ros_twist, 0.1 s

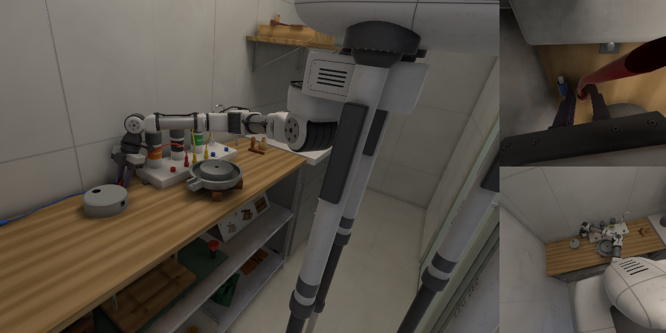R 848 147 822, 9 27 -96, -98 -15 -14, 25. Base. Camera 29 607 1325, 47 -77 -43, -82 -56 10

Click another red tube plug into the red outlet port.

twist: {linear: {x: 0.000, y: 0.000, z: 0.000}, angular: {x: 0.00, y: 0.00, z: 0.00}}
gripper: {position: 0.000}
cmd_vel: {linear: {x: 0.000, y: 0.000}, angular: {z: 0.00}}
